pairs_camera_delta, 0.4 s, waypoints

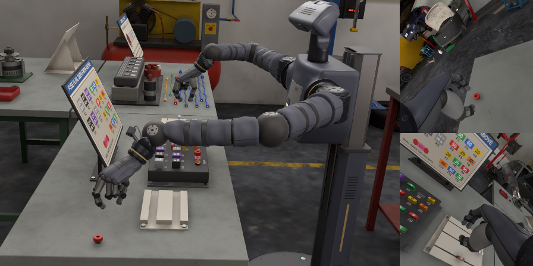R -62 -145 2019, -5 94 35, -100 -3 -5, 23, tips 14 28 124, 24 66 125, 6 65 125, -10 40 66, -22 39 60. L -243 186 1314, -15 95 28, 80 -4 59, 36, tips 15 -21 124, 23 -72 125, 6 -73 125, -10 -40 66, -21 -39 60. Base. Camera 1554, 5 -94 -35

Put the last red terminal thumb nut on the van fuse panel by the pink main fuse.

R: position x=-1 y=+0 z=+0 grip=-1 thumb thumb_x=+0 thumb_y=+0 thumb_z=+0 index index_x=+0 index_y=-1 index_z=+0 middle middle_x=+0 middle_y=+0 middle_z=+0 ring ring_x=+0 ring_y=+1 ring_z=-1 little little_x=+0 little_y=+0 little_z=-1 | L: position x=-20 y=+43 z=-16 rotation rx=-0.5 ry=-1.8 rz=-0.6 grip=+1 thumb thumb_x=+0 thumb_y=+0 thumb_z=+0 index index_x=+0 index_y=+0 index_z=+0 middle middle_x=-1 middle_y=+0 middle_z=-1 ring ring_x=+0 ring_y=+0 ring_z=-1 little little_x=+1 little_y=+0 little_z=-1 | base forward=+0 left=+0 turn_left=+0.0
